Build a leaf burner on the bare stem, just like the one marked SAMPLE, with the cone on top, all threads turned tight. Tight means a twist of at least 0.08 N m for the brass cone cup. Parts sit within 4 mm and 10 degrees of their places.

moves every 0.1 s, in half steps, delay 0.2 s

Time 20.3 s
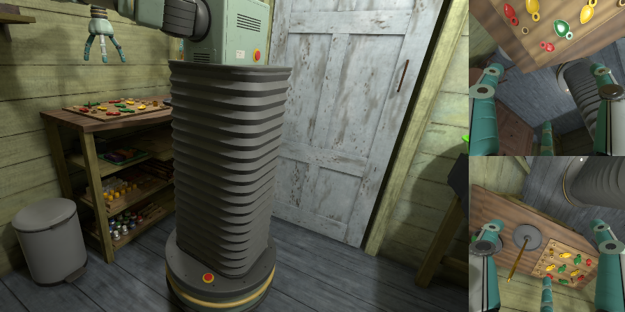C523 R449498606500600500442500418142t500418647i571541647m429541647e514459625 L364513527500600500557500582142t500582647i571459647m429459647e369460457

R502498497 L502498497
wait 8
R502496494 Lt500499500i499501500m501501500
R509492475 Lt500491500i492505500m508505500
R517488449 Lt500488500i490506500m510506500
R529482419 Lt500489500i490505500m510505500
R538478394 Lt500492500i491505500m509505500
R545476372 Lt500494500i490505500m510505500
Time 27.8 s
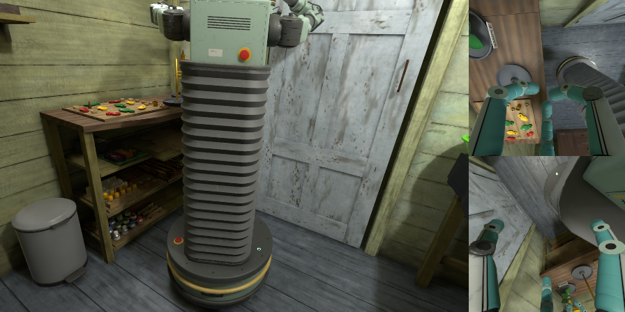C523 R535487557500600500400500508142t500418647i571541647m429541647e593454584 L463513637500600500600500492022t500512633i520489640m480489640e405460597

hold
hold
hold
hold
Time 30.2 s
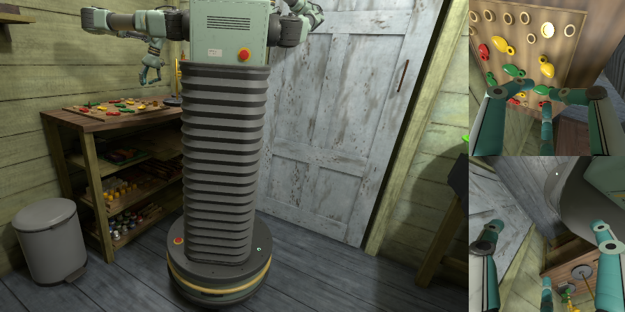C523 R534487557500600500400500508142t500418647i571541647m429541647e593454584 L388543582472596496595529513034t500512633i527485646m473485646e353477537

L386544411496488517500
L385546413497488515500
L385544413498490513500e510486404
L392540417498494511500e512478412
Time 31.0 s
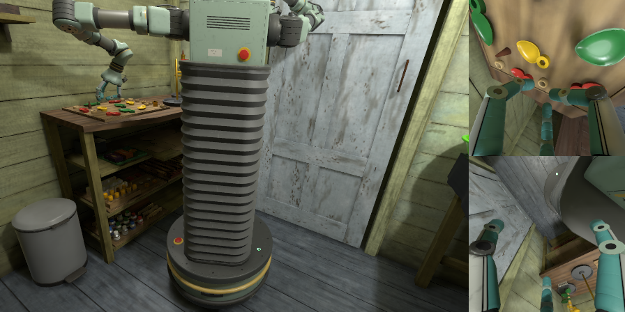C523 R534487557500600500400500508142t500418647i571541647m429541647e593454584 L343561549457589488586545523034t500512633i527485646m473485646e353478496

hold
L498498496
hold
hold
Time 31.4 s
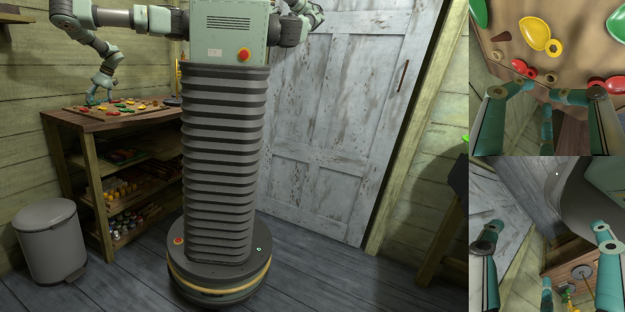C523 R534487557500600500400500508142t500418647i571541647m429541647e594454583 L336563544456589488586545523034t500512633i527485646m473485646e354477490

hold
hold
L503496499
L504496501
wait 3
L504512501
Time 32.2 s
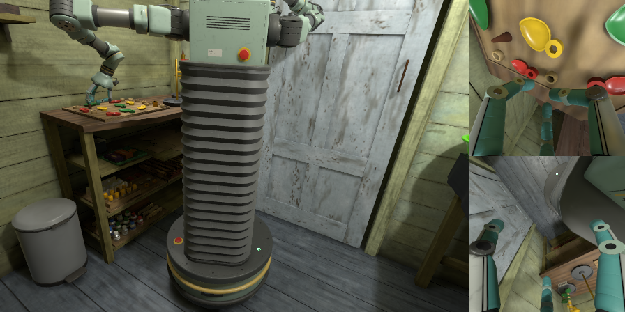C523 R534487557500600500400500508142t500418647i571541647m429541647e594454584 L336563544456589488586545523034t500512633i527485646m473485646e354477490

L507526504
L507538504e493498541
L505542503e489492546
L503538499e491494539
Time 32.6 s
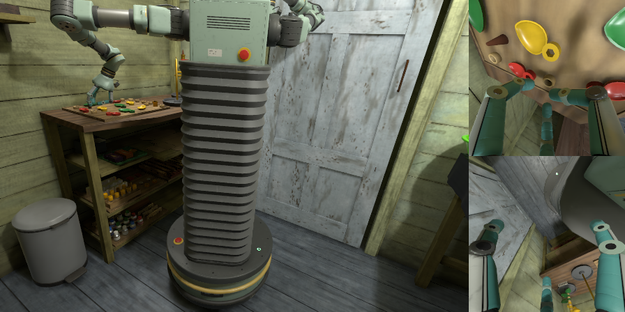C523 R534487557500600500400500508142t500418647i571541647m429541647e594454584 L337567545456589488586545524034t500512633i527485646m473485646e353477492

L503528499e494498527
L502514497e497500519
hold
L502498497
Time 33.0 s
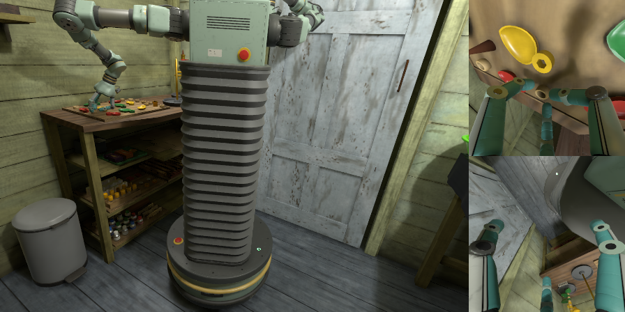C523 R534487558500600500400500508142t500418647i571541647m429541647e594454583 L337574545456589488586545523034t500512633i527485646m473485646e352476499

hold
hold
Li497502501m503501501
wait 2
Li497501501m503502501
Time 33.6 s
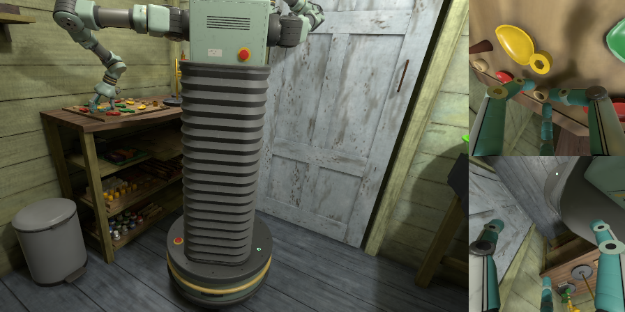C523 R534487557500600500400500508142t500418647i571541647m429541647e594454584 L337574545456589488586545523034t500512633i527485646m473485646e352476500

Li497501501m503502501
Li496502501m503502501
Li496503500m504503500
Li495503499m505503499
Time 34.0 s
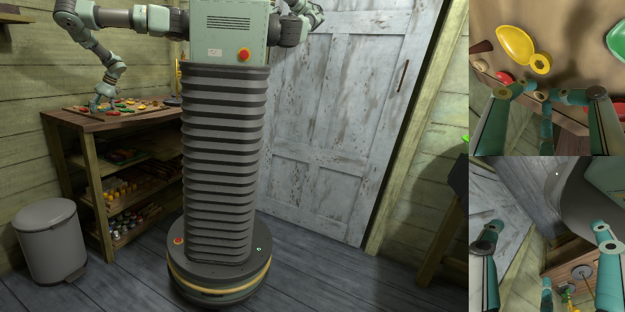C523 R534487557500600500400500508142t500418647i571541647m429541647e594454584 L337574545456589488586545523028t500512633i523487648m477487648e352476500

Li494503499m506503499
Li494503499m506503499
Li493503498m506503498
Li492503497m508503497
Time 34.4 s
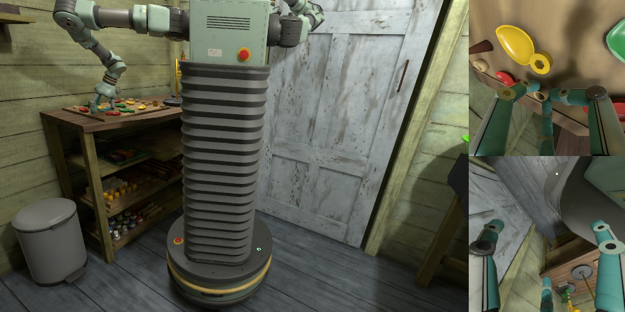C523 R534487557500600500400500508142t500418647i571541647m429541647e594454584 L337574545456589488586545523021t500512633i519490648m481490648e352476500

Li492502497
L501494498i491501497m509501497
L501476498i491500497
L503456502i490499497m510500497
L516442520
L530438546
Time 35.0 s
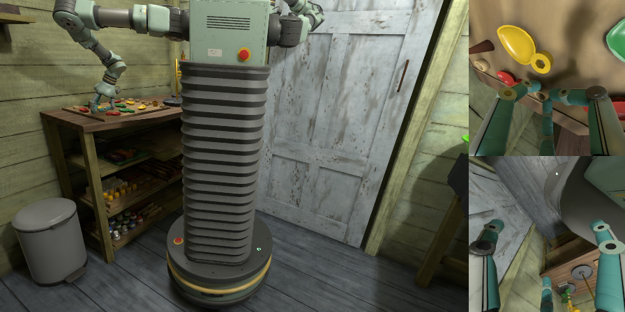C523 R534487557500600500400500508142t500418647i571541647m429541647e594454584 L337573545456589488586545523020t500512633i518490648m481490648e352476499

L549452582499502502500e488512566
L565468612499506502500e488526602
L577478631500512500500
L579480635500518500500
